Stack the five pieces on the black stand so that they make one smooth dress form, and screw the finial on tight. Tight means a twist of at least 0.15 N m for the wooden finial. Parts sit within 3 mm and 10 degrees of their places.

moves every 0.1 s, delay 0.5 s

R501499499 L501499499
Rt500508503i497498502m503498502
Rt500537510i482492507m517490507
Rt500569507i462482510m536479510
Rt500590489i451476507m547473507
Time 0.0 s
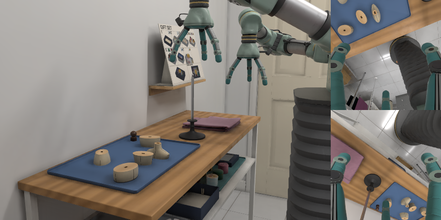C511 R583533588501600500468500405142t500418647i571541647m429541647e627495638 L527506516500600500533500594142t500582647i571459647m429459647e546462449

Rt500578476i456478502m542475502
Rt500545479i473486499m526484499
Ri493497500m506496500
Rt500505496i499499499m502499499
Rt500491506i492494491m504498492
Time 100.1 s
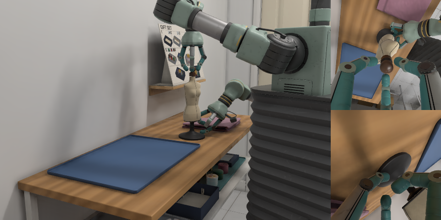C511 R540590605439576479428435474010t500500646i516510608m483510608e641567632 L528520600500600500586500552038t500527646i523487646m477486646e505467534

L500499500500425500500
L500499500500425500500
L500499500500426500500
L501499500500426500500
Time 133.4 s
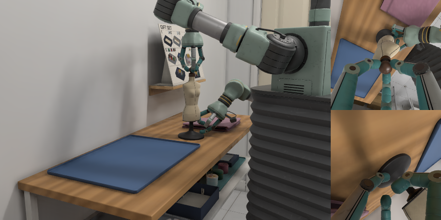C511 R540590605439576479428435474010t500501647i516510608m483510608e641567632 L528521601500600500594500535020t500518645i515489645m484492646e506465534

L501498499500539500500
L501498498500525500500i486518489m523505488
hold
Rt500491505 Li486520489m521502489
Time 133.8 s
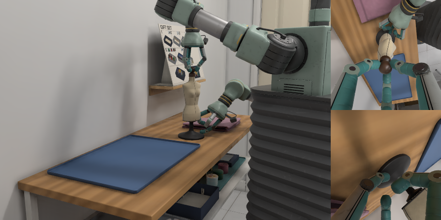C511 R540590605439576479428435474010t500501647i516510608m483510608e641567632 L529521601500600500595500469020t500517645i515488645m484493646e507464534

hold
Lt500488494i487521489m521501490
hold
Rt500491505 Li487522489m521500490
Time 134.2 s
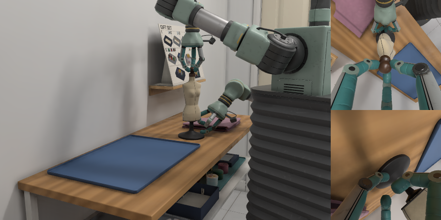C511 R540590605439576479428435474010t500499646i516510608m483510608e641567632 L529521601500600500570500429020t500517645i515487646m485494645e507463534

hold
hold
Rt500491505 Lt500493497i491509495m509502496
Lt500499500i499500500m499501500
Lt500501500i501499500m498500500
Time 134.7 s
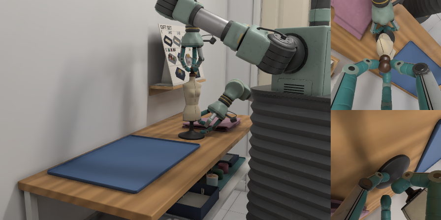C511 R541590605439576479428435474010t500500646i516510608m483510608e641567632 L529521601500600500567500426020t500518645i516487646m487493645e507463533

Lt500503500i503500500m498500500
Lt500504500i504500500m498500500
Lt500509501i507498500m492496500
Lt500517501i515494500m482491500
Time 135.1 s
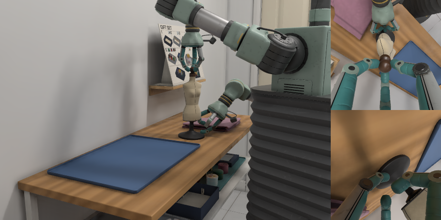C511 R541590605439576479428435474010t500500646i516510608m483510608e641567632 L529521601500600500567500426021t500518646i517487646m487491645e507463533

Lt500523501i520490500m475487500
Lt500519500i517492500m481490500
hold
Lt500505500
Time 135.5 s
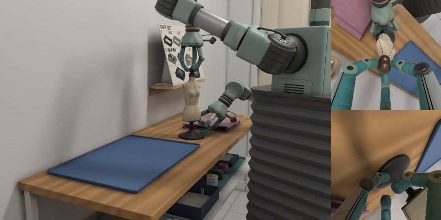C511 R540590605439576479428435474010t500500646i516510608m483510608e641567632 L529520600500600500567500426027t500521646i519485646m483489646e507463533

Lt500502500
L501491500
L501479500
R503497500 L504468493
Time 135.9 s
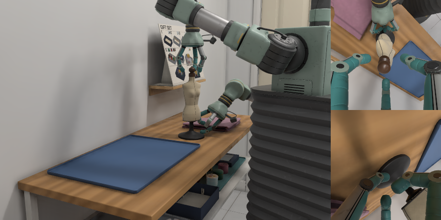C511 R540590605439576479428435474010t500500646i516510608m483510608e641567632 L529521600500600500567500426071t500543647i537477647m462478646e507463533

R508488501 L511464481
R515481503 L519470467
R522477505t500494503 L525480457
R527477507t500504498 L527489453
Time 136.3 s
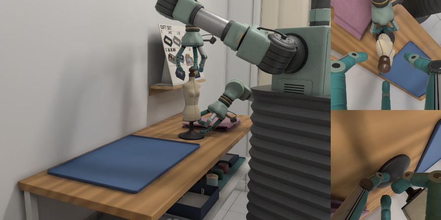C511 R540590605439576479428435474010t500500646i516510608m483510608e641567632 L529519601500600500567500426080t500548647i541476646m458476646e508462533

R531479508t500507496 L525494456
R531482509t500507496e525490516 L519496466
R530484510t500504498 L512497480
R525488509
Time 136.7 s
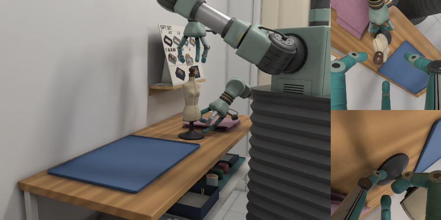C511 R543587606439577479428436475015t500492651i516510608m483510608e642566634 L532510595500600500567500426080t500548647i541476646m458476646e509457530

hold
R508496502
hold
hold
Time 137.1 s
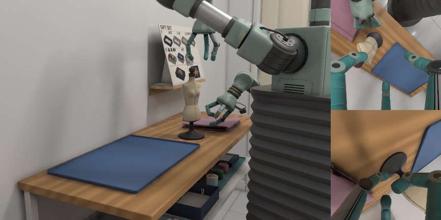C511 R552580608439577479428436475011t500499647i516510608m483510608e649563638 L539508582500600500567500426080t500548647i541476646m458476646e507456520

hold
hold
hold
hold
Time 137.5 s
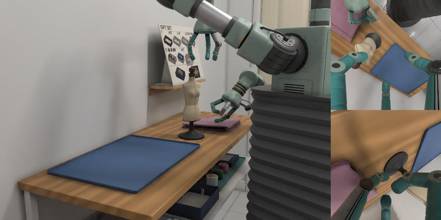C511 R557578610439577479428436475010t500500647i516510608m483510608e654561641 L540508581500600500567500426080t500548647i541476646m458476646e507456519

hold
hold
hold
hold
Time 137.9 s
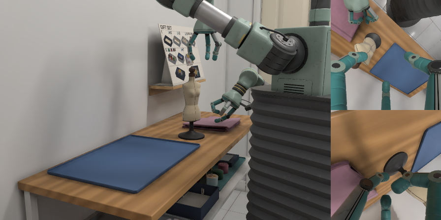C511 R557578610439577479428436474010t500500647i516510608m483510608e654561641 L540508581500600500567500426080t500548647i541476646m458476646e507456519

hold
hold
hold
hold
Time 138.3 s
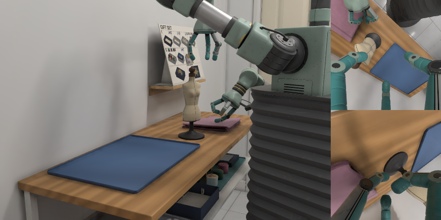C511 R557578610439577479428436474010t500500647i516510608m483510608e654561641 L540508581500600500567500426080t500548647i541476646m458476646e507456519

done
